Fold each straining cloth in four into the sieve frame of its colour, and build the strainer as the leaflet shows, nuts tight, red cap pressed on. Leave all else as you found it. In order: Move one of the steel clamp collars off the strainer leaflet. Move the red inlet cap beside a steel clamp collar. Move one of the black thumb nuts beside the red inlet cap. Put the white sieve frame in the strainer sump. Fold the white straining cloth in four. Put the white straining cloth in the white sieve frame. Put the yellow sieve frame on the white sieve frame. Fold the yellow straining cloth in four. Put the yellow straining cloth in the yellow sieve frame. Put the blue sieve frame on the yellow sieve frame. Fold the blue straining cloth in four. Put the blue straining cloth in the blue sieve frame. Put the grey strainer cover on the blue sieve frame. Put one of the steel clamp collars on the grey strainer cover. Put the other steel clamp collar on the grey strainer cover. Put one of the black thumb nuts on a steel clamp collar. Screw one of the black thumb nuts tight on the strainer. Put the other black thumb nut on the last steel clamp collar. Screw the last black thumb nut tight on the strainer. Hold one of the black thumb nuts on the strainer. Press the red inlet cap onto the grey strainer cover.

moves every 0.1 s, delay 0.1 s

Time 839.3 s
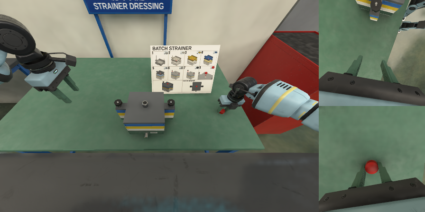C555 R600646341500600500600500501035e629569273 L414587322500600500498500400054e366550265 E500554

R499485500
R498476499
R497469499
R495463499
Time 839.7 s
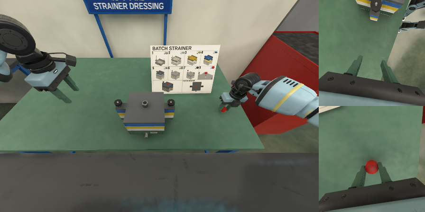C555 R599636341500600500600500501035e631566272 L414587322500600500498500400054e366550265 E500554

R490460498
R483462497
R477465496
R470469496e495489510
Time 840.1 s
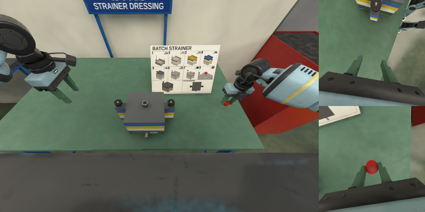C555 R592620339500600500600500501035e631561273 L414587322500600500498500400054e366550265 E500554

R466471496
R465472495
R465472495
R464472495
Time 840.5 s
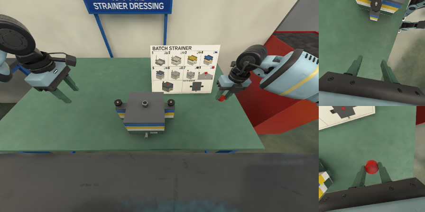C555 R579609338500600500600500501035e629558277 L414587322500600500498500400054e366550265 E500554

R464472495
R465473495
R464473495
R463477495
